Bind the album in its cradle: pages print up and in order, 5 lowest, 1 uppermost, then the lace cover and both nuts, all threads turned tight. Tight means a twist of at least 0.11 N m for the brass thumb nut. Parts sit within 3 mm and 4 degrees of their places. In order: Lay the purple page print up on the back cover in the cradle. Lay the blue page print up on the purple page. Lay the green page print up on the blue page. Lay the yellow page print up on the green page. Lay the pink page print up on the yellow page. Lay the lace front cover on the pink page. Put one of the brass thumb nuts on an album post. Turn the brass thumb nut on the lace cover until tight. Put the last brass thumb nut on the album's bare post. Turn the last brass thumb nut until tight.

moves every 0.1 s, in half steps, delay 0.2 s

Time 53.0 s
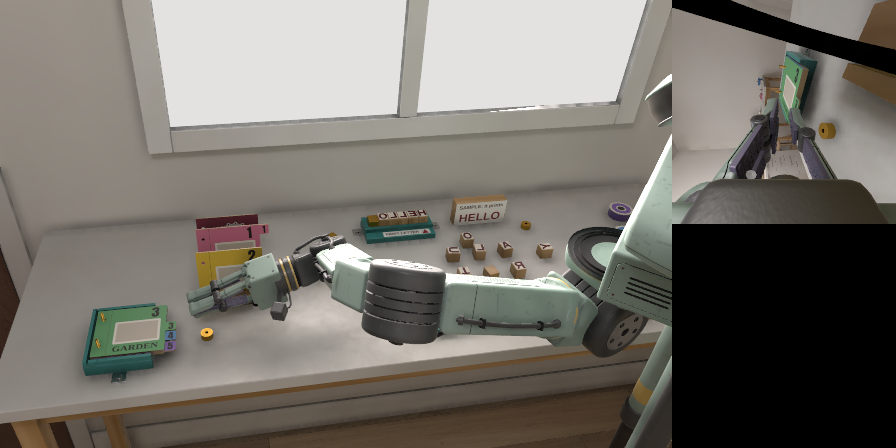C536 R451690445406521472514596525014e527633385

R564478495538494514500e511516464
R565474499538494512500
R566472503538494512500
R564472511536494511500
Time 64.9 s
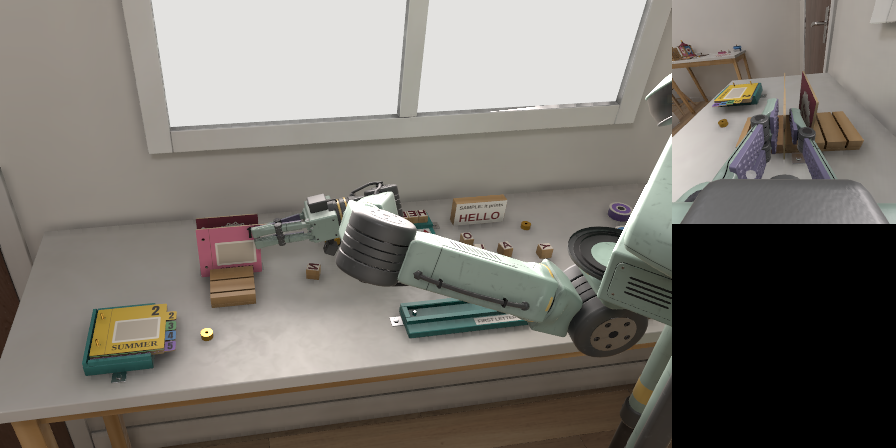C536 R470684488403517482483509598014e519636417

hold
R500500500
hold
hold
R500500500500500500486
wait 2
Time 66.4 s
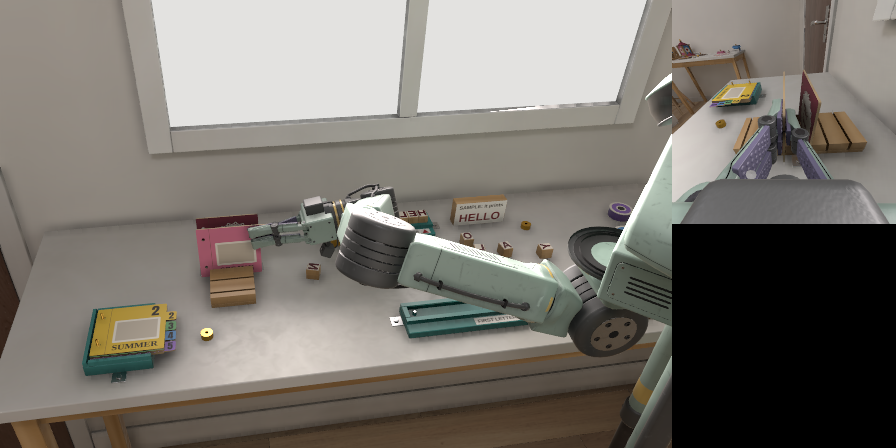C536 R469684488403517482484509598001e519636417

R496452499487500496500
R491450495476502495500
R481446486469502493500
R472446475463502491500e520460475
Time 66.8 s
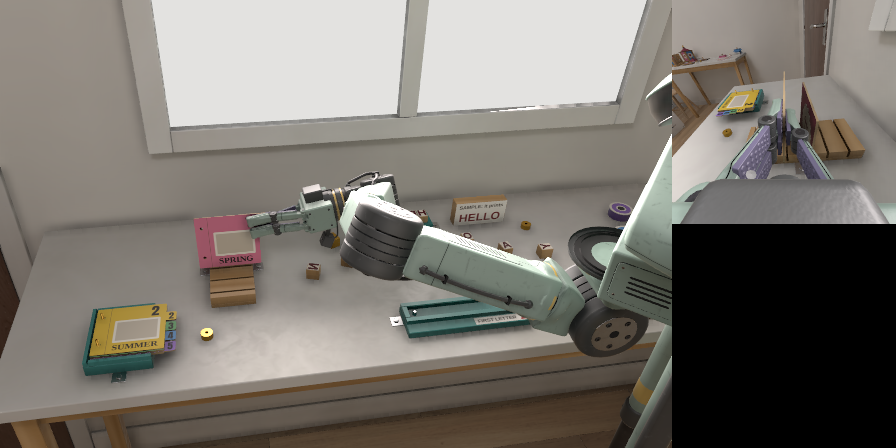C536 R469675488403518481485518597001e522629416

R462452466461504490500e512484462
R460464461463504491500e502506453
R455472457463504491500e501506454
R453480454461504490500e501510456
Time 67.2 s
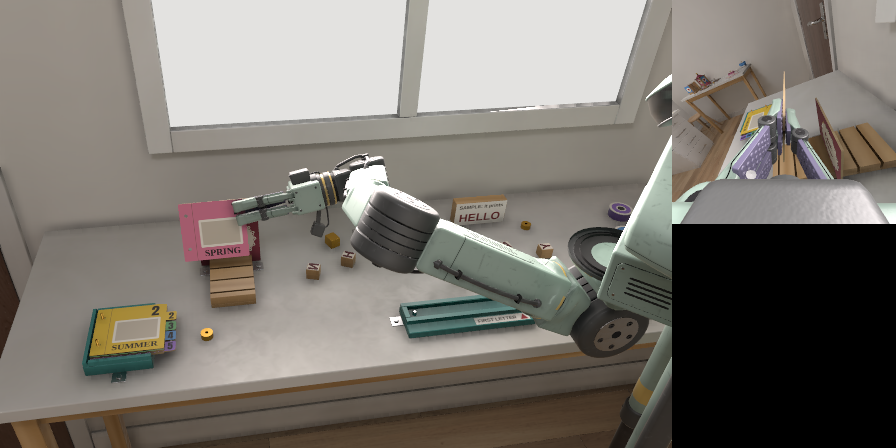C536 R462666481404519479489543589001e525625409

R454488452461504490500e503506461
R453496450462504488500e502514461
R453500450462504488500e503512463
R454506452464504489500e502510471
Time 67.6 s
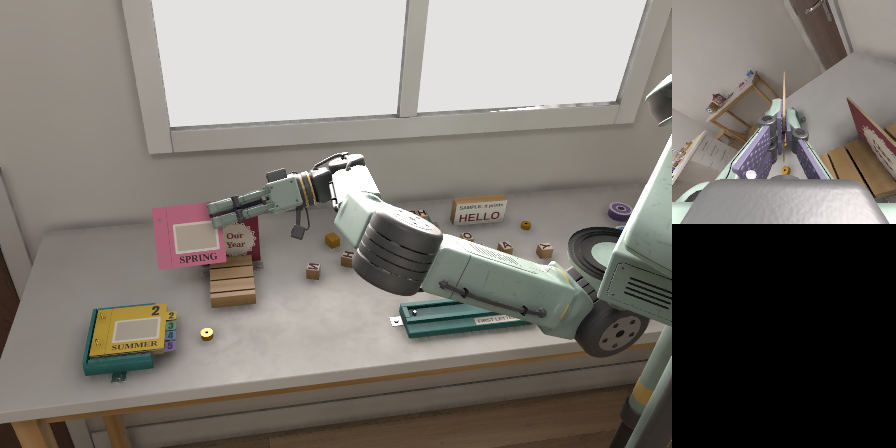C536 R452663472405520476495567574001e525626401

R456512453464504489500e501516471
R456518453464504489500e500516473
R458524454464504489500
R458528454462504488500
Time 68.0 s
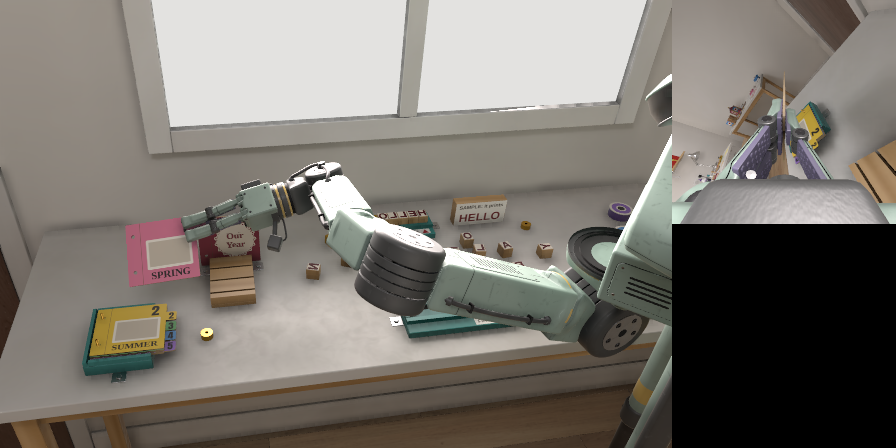C536 R443665462406521473503584555001e525630395

R461536457462504486500
R466542462465506485500
R471548466464506487500
R475552472464504487500
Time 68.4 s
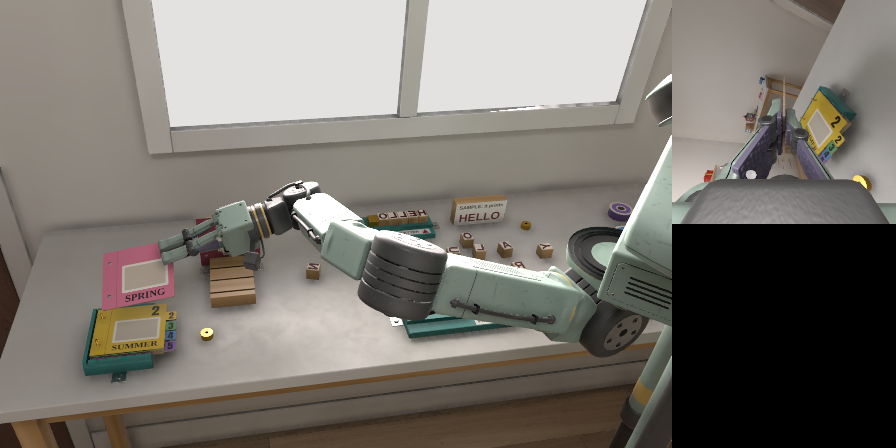C536 R434672453407522471512594530001e526629393

R481556480466504488500e490516512
R489554488472504487500e489520509
R495546494483502493500
R498532499
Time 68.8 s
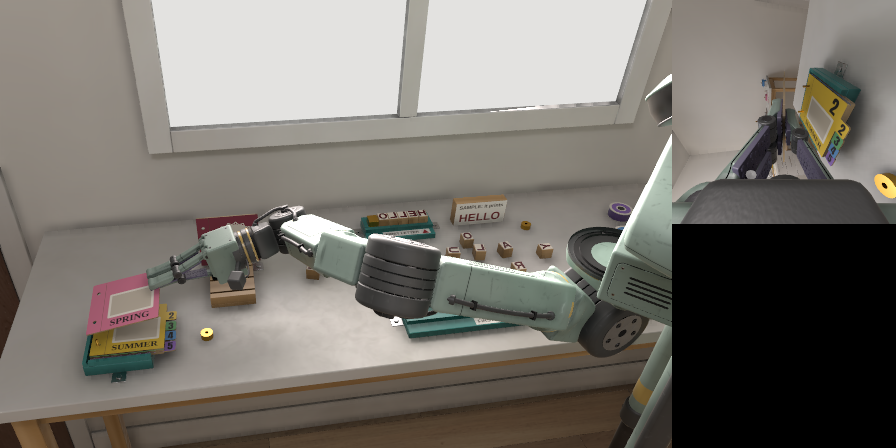C536 R430683449408522468521597507001e524631395

R500522500498500499500
R500510500
hold
hold
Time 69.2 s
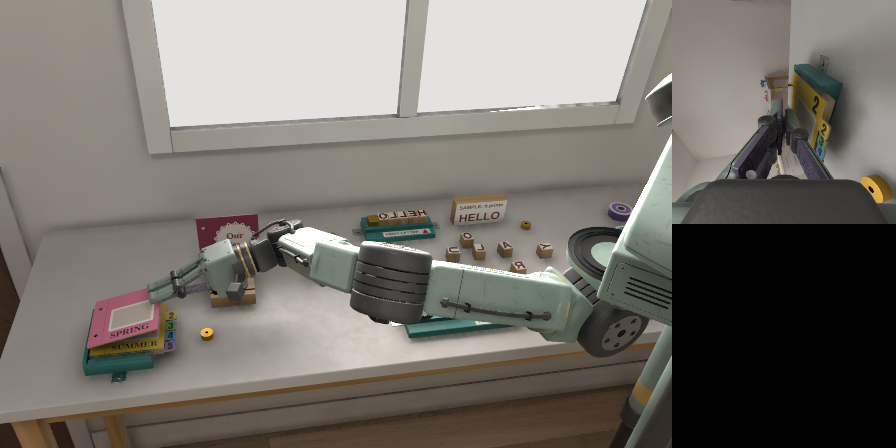C536 R430688448408522468522597504001e523634396

hold
R500502500
R500504500
R500508500
R500510500498500501500
R500512500
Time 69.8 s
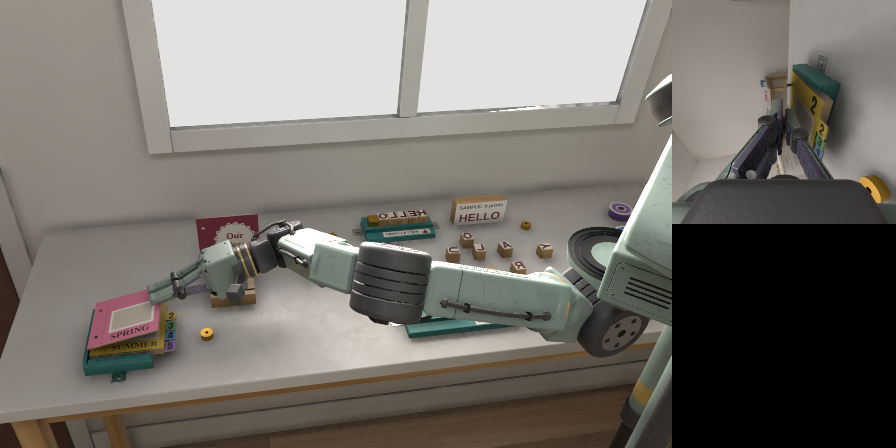C536 R430689449408522468522597504001e523634396

R500512500500500500500
R500512500
R500508500
R500504500
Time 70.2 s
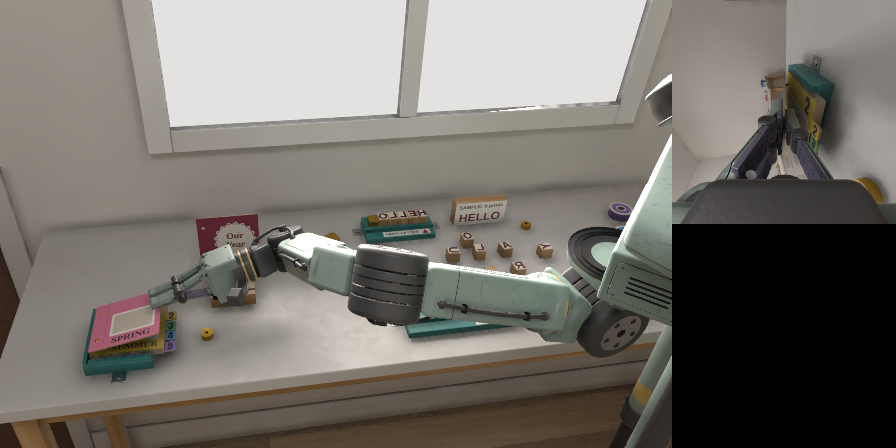C536 R430691448408522468522597504001e522635397

hold
hold
R500500500500500500510
R500500500500500500508
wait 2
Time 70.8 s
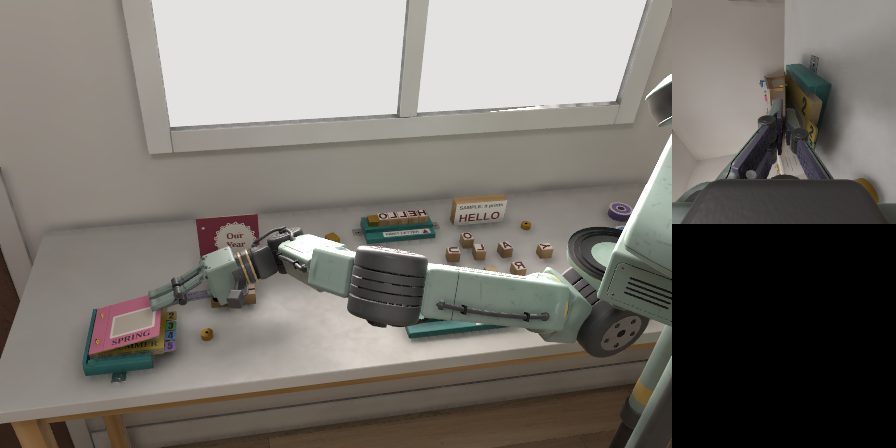C536 R430692448408522468522597504005e522636397

R504500501
R514500502
R526500504
R539500508
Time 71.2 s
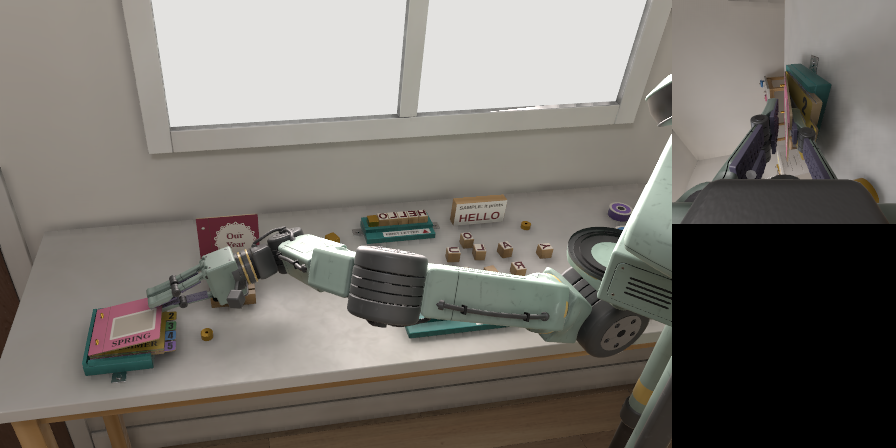C536 R430692449408522468522597504014e522635397

R549498511504500501500
R559496514513498506500
R564492515524496510500e503506484
R566488522532496512500e501512484
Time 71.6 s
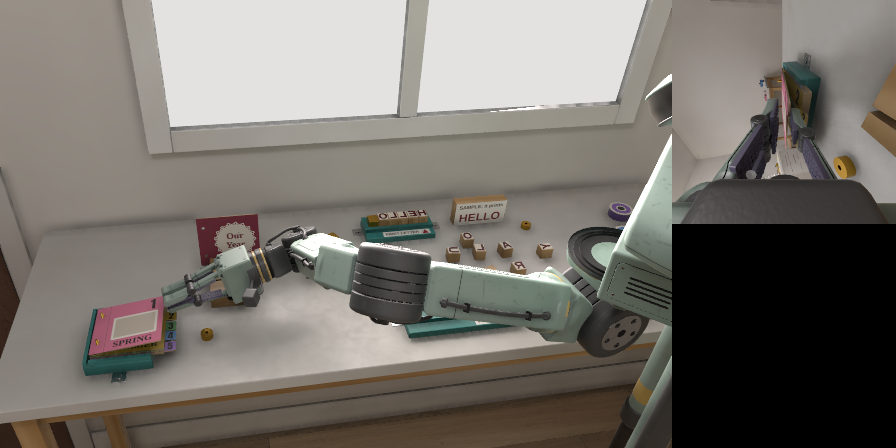C536 R439691450408522468521598506014e523633396

R567482527536494513500
R566476531538494514500
R563474534538494514500
R562470536538496514500e494516500
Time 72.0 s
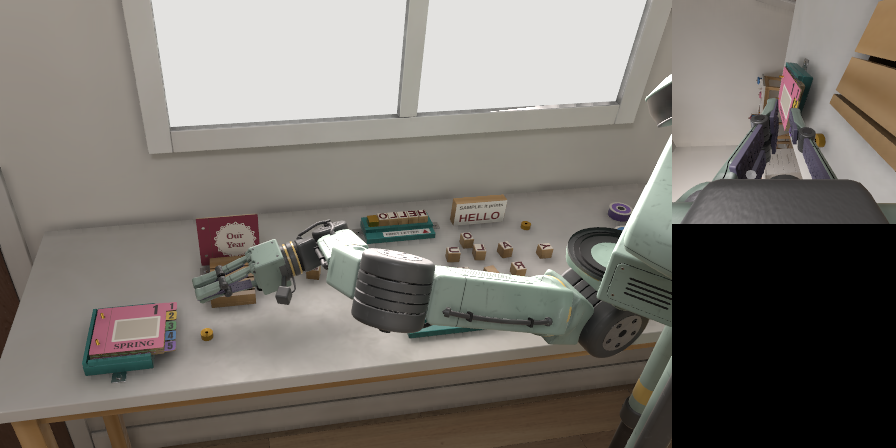C536 R453688455407521470513595528014e523635393

R559468539538496514500
R557468538538494514500e494502521
R556468542538494514500e496486534
R554468544536496511500e500472540
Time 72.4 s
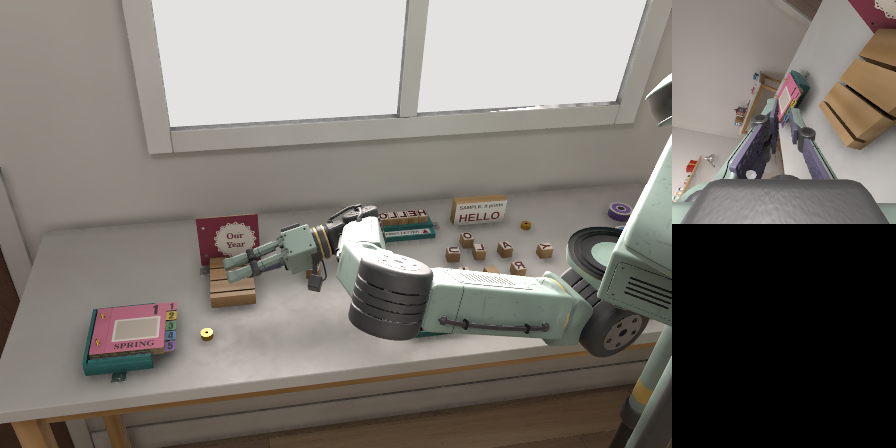C536 R465682462406521473504585553014e522637395

R551470547536496511500e499476544
R549472553538496512500e494490546
R544476555538496512500e493496550
R538478560538496512500e496488560
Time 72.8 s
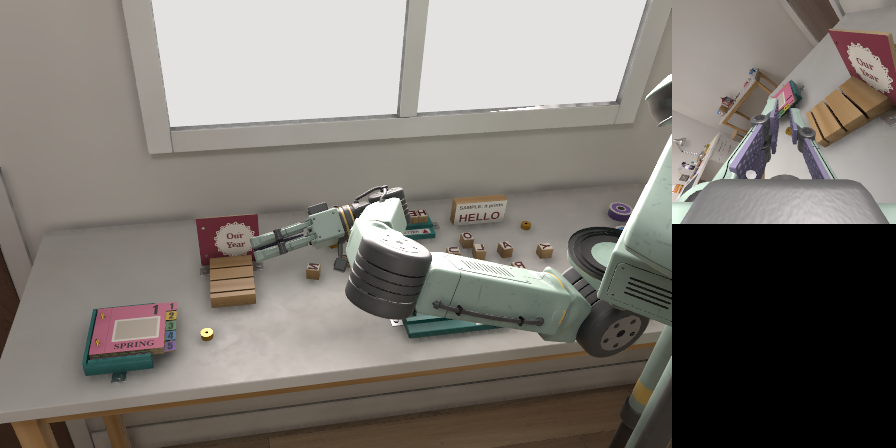C536 R477676471405519476495568573014e522633403

R533482564538496512500e502478568
R523492570537496509500e504480570
R508502569537498509500e500496567
R491512570537498509500e494518561
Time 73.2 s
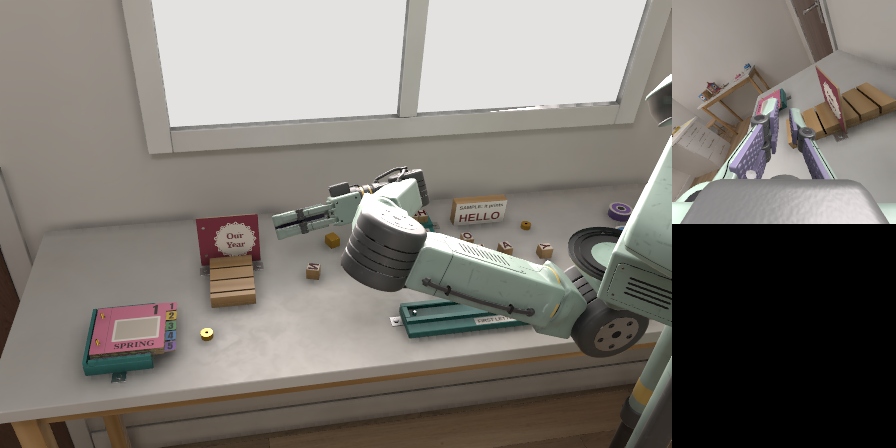C536 R484672483404518478489545589014e522630416

R476522559537498509500e492526546
R464532541533498508500e496518532
R456534522527498506500e499504516
R449538503518500503500e498508501
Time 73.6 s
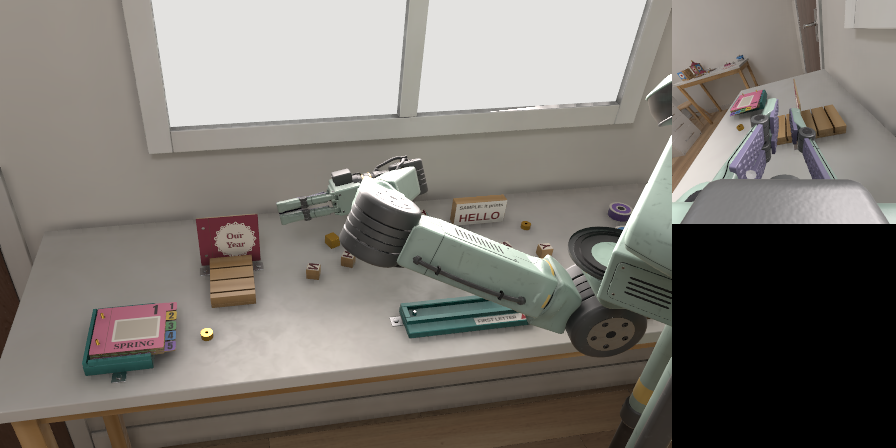C536 R482675497403518481484520597014e521633427

R449538491
R454534486
R464524489
R481514494
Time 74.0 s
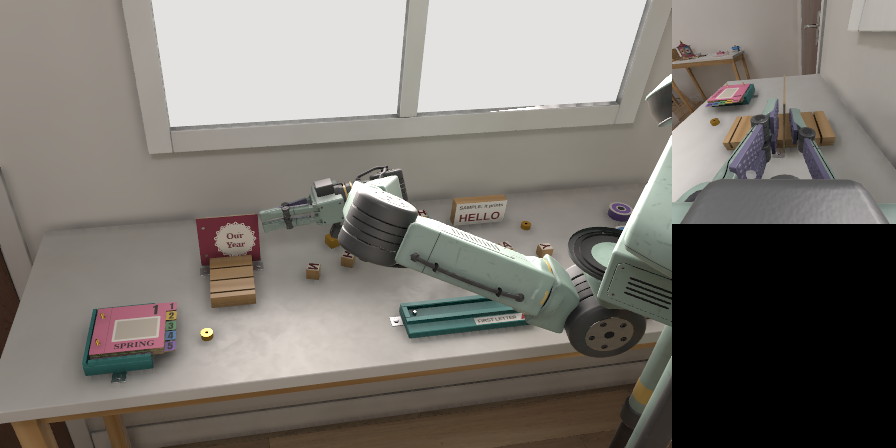C536 R472682497403517482483509598014e520636426

R492506498500500500500
hold
R500500500
hold
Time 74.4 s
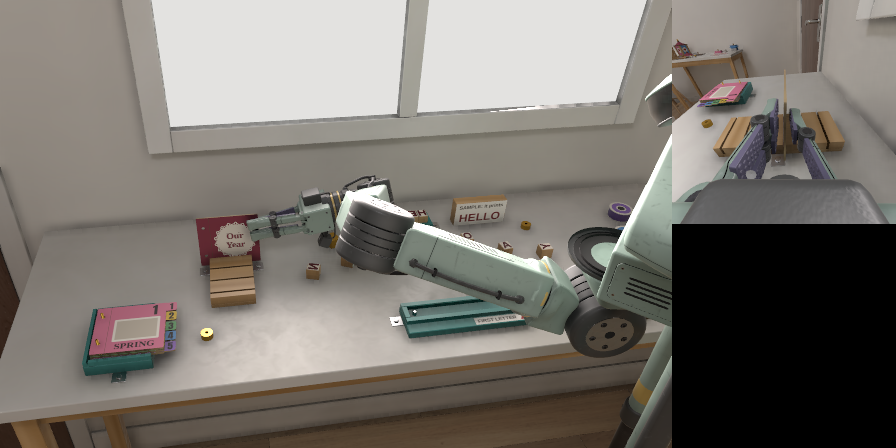C536 R468685496403517482484509598014e520637426

hold
R500500500500500500486
hold
hold
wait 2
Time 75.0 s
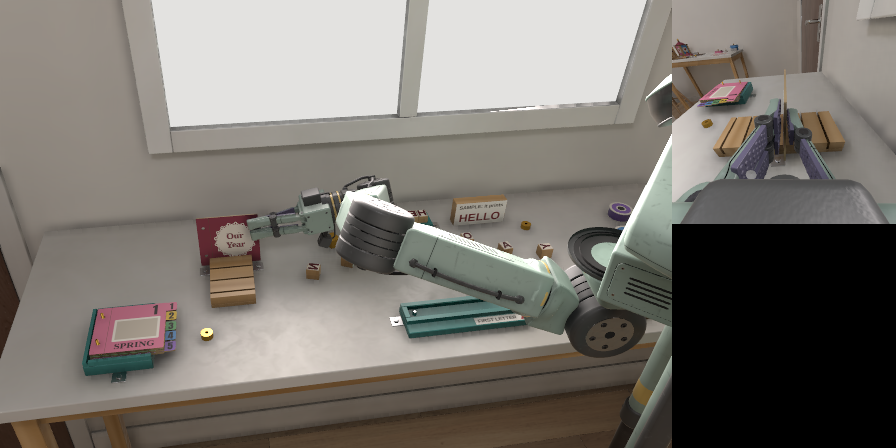C536 R468685497403517482484509598003e520637426

hold
hold
hold
R500494500
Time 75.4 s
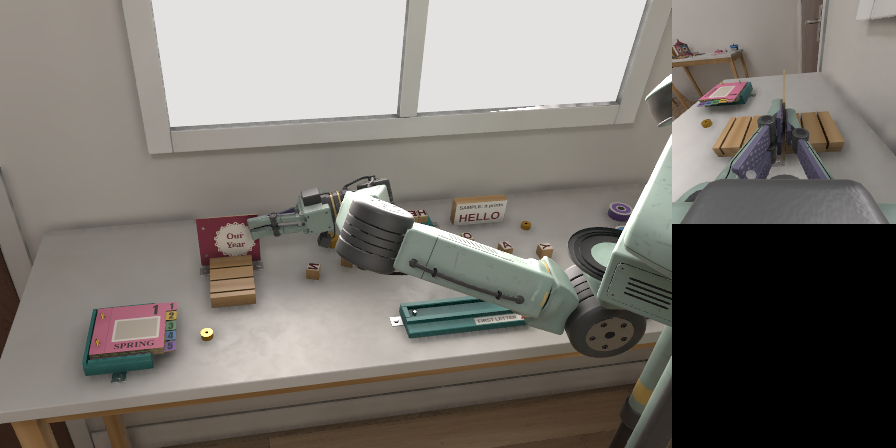C536 R468685497403517482484509598002e520637426

R499478502
R498458501496500499500
R494446498486502498500
R488444490475502494500
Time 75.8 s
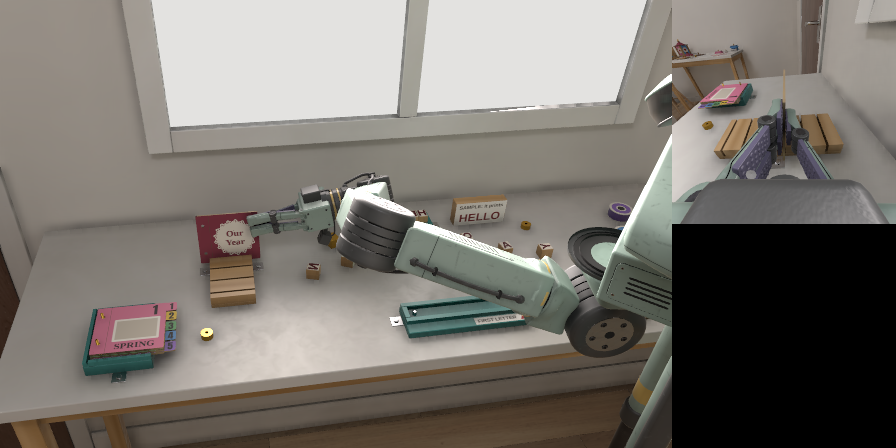C536 R468681497403518482484510598002e521634425

R480442477467502492500
R471446466463502491500e516462467
R463454455463504491500e506484452
R459466450463504491500e496506444
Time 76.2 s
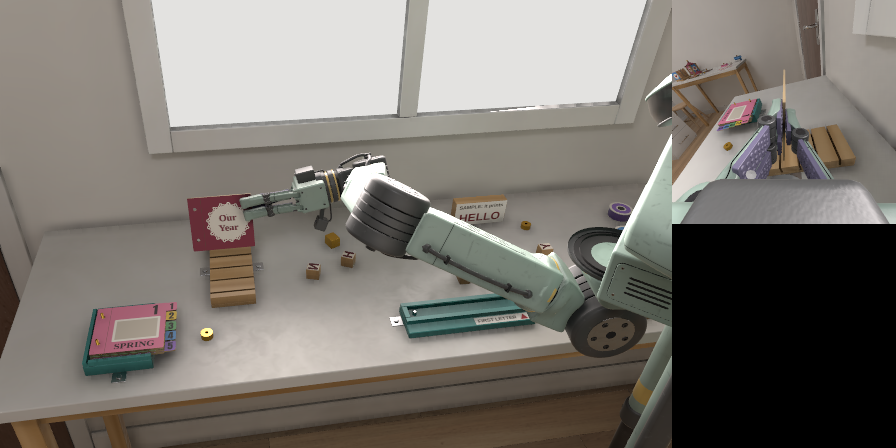C536 R464669493404518480486531594002e524625421

R456474445461504490500e498506445
R457480443461504490500e499510448
R457488441461504490500e503506451
R457496441461504490500e501514450
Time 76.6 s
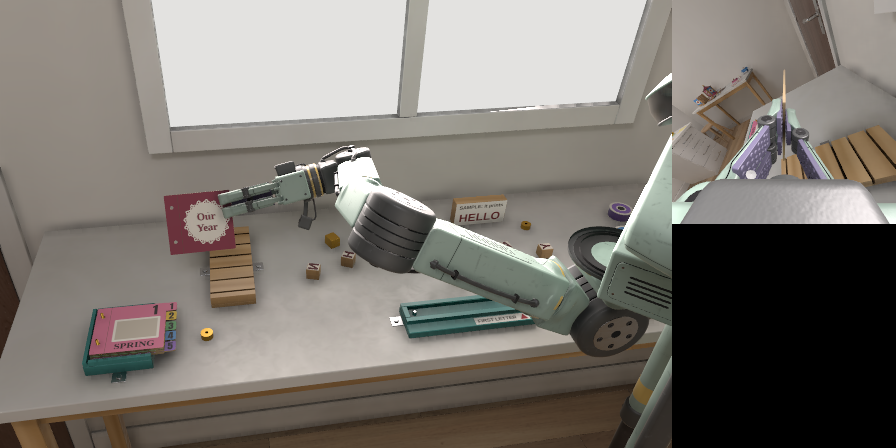C536 R455663482405519477492556583002e524625410

R457500443463504491500e503512457
R457506443464502489500e500520458
R457510443464504489500e502514461
R459516442462504486500e506504468
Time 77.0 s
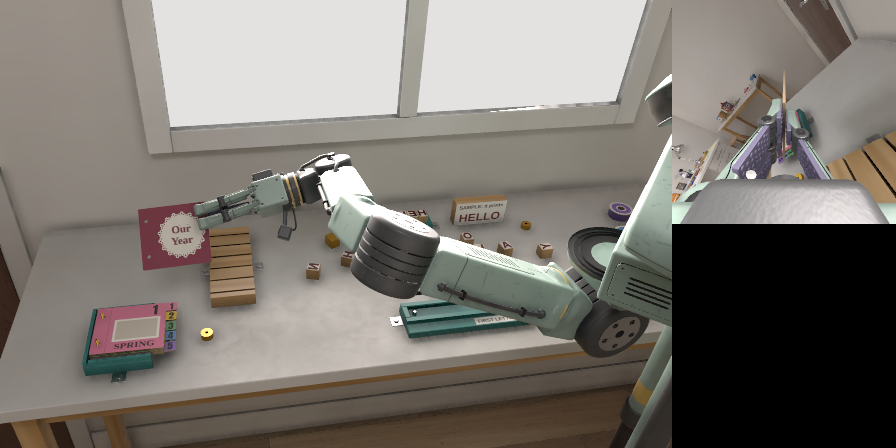C536 R446663470405520475498576565002e524628401

R461522444462504488500
R462526447464504489500
R462534447462504486500
R467540450464504487500
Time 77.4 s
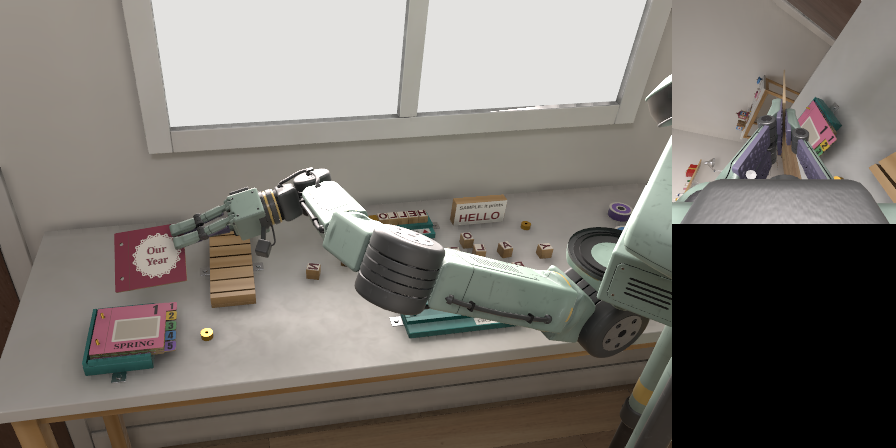C536 R438668459406520472507590542002e526628396

R471546458464504487500
R475554465464504487500
R480556475467504486500e490516505
R490552484474504488500
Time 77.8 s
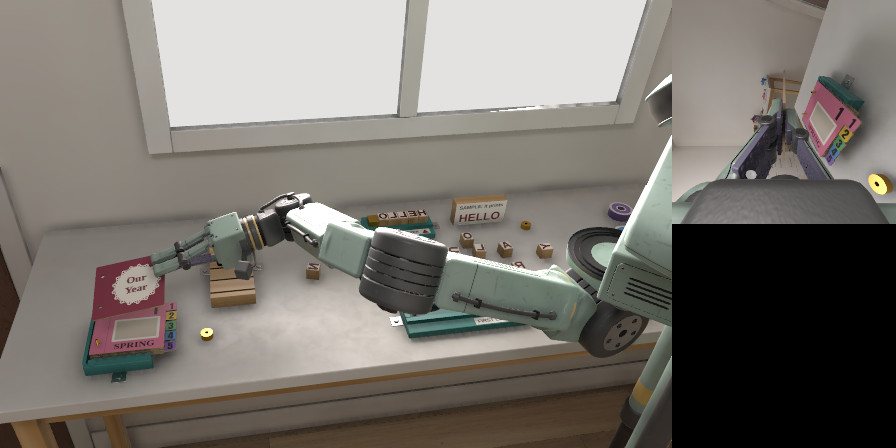C536 R431677450407521469516597517002e526628395

R496548493483502493500
R499538498492502498500
R499522502
R500508500
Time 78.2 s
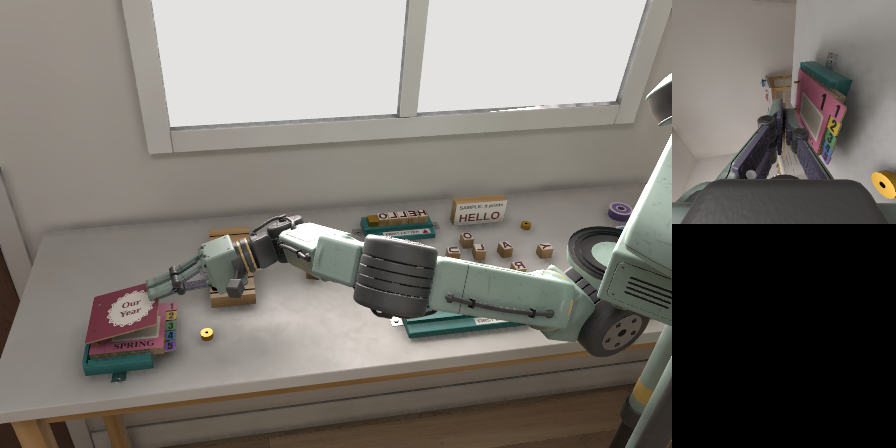C536 R430686448408522468522598504002e524632396

hold
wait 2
R500502500
R501506498498498499500
R501512498
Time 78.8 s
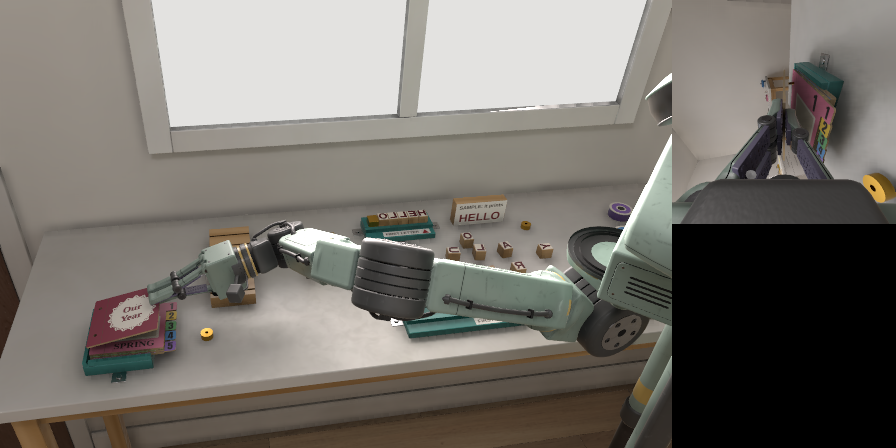C536 R430688448408522468522597504002e523632396

R500512500
R500512500
R500510500
R500508500
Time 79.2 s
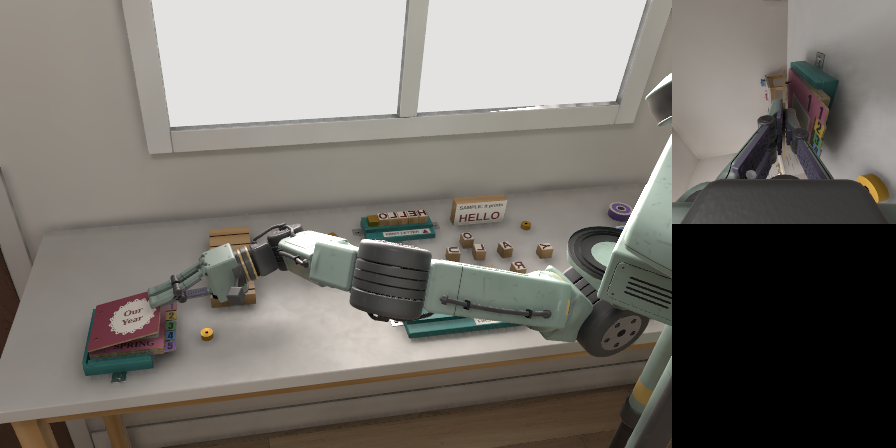C536 R430690448408522467522597503002e523634397

R500504500
hold
hold
R500500500500500500510
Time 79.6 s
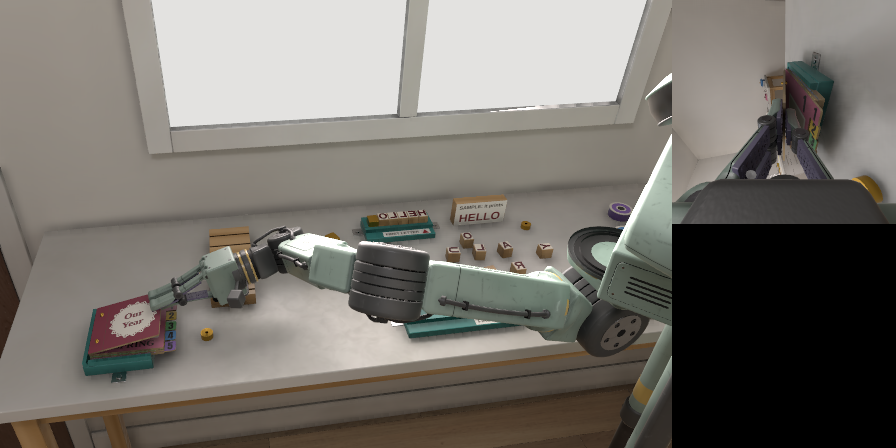C536 R430691448408522467522597503002e522634397

R500500500500500500508
hold
hold
R504500501
R514500502
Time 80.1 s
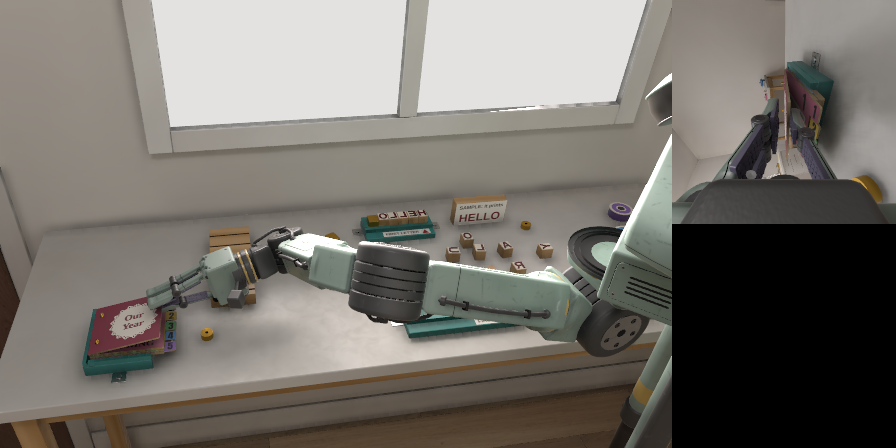C536 R430691448408522467522597503014e522634397

R525498506
R538498507
R542500507502500499500
R532500504507498496500
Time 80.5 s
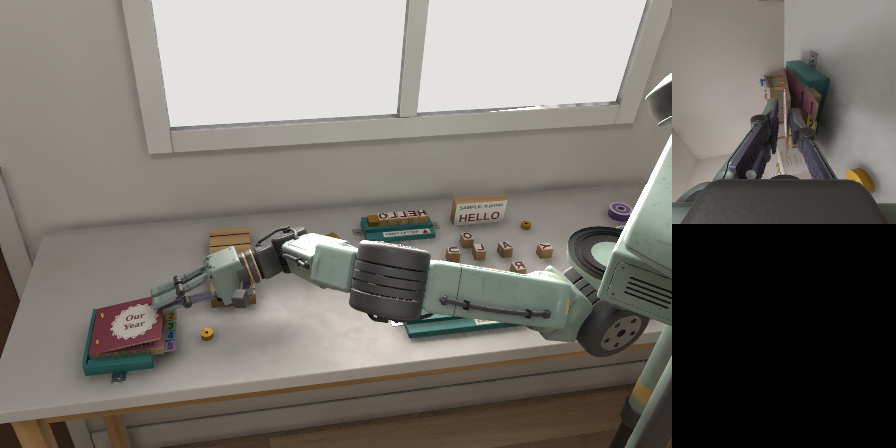C536 R433691448408522467522597503014e523633397

R520500502514496494500e505502485
R510498503523494492500e505506478
R508502500531492488500e506506475
R506500500534490485500e506506475
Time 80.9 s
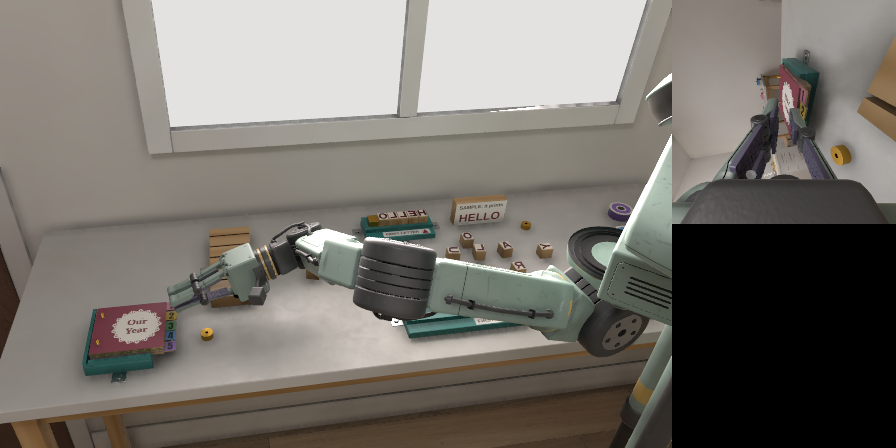C536 R440691449409527467525596511014e524632394

R506502500534488485500
R505500497536486486500
R504498499536486486500
R504500499534486485500
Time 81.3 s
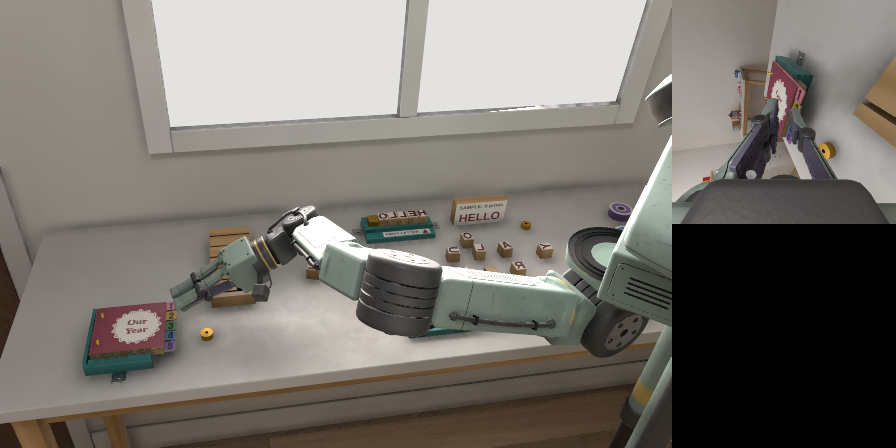C536 R441691449415543469532588535014e525634389

R506500500532484485500
R505500497532482485500
R505500497530482484500
R505500497530480484500
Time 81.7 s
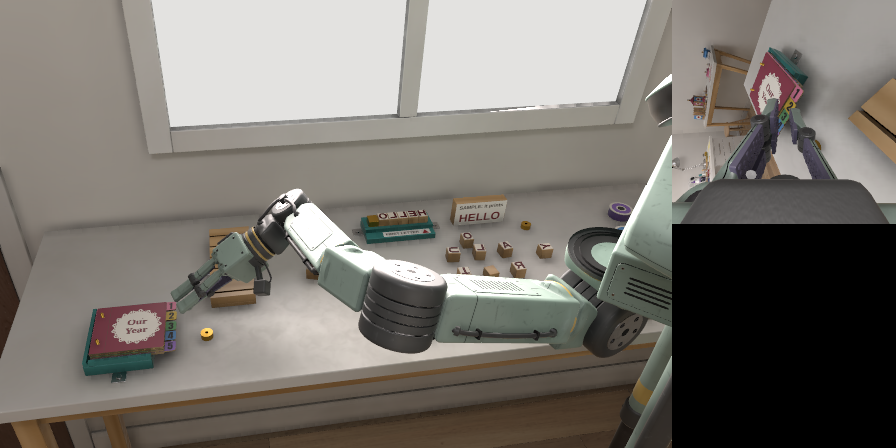C536 R442691449424559472536573558014e526636385

R507500498531480482500e497522489
R505500497528480483500
R506502495528478483500
R505500497526476483500
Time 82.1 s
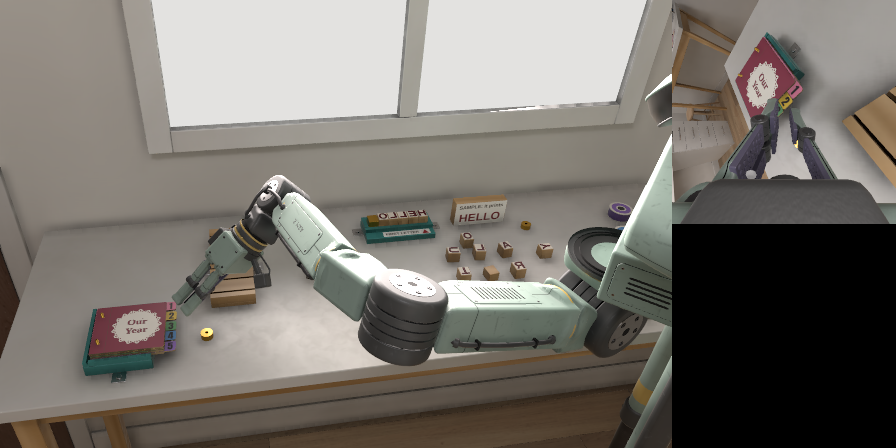C536 R443691448436573477534554577014e526639383

R507500498527476481500
R507500498524476482500
R506500495522474482500
R506500495520474481500
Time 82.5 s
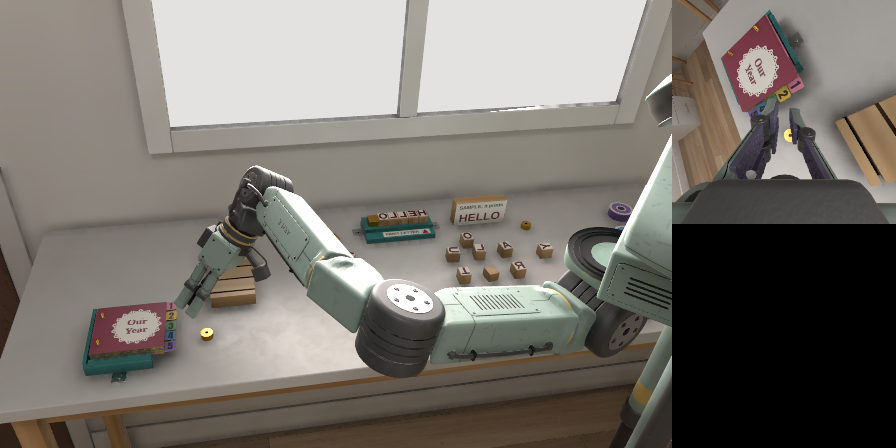C536 R445691448449584482526534590014e525642383

R506500494521472479500
R507500492521472479500
R507502492519472479500
R508502494517472480500
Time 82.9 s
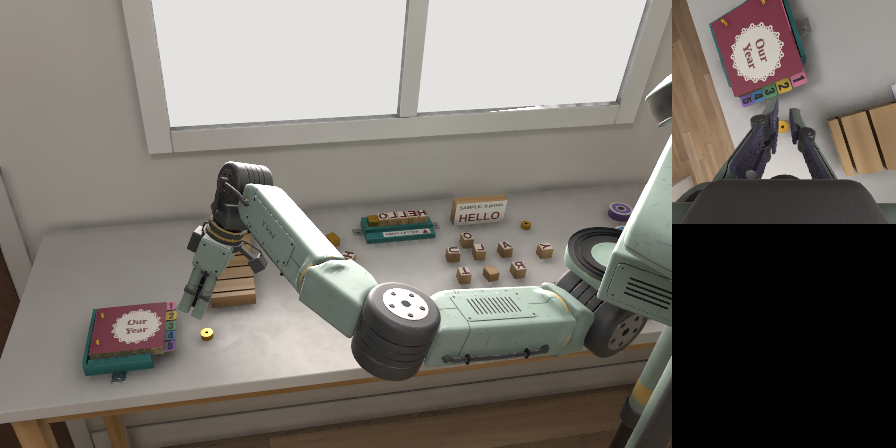C536 R446691447465593487511518598014e524644384

R508504494515470479500
R509502492515470477500
R507504490515470477500
R507506492513472479500
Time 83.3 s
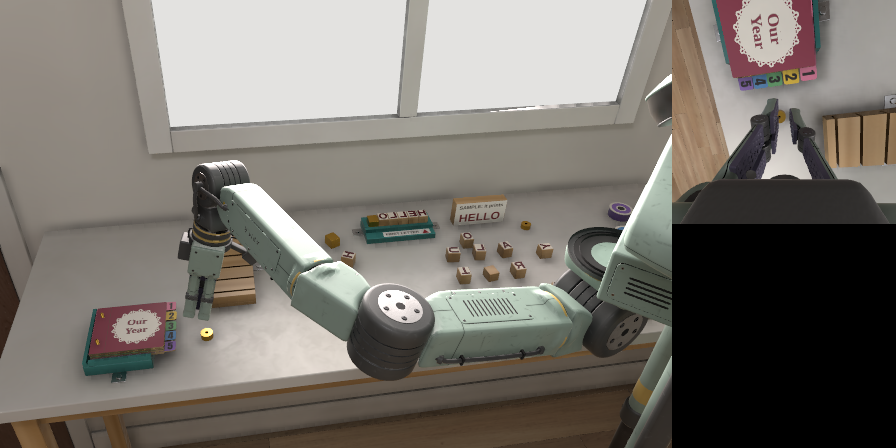C536 R447691445481598493492506600014e522647387

R508508494508476481500
R508508494507482485500
R506506494504486489500
R504504495
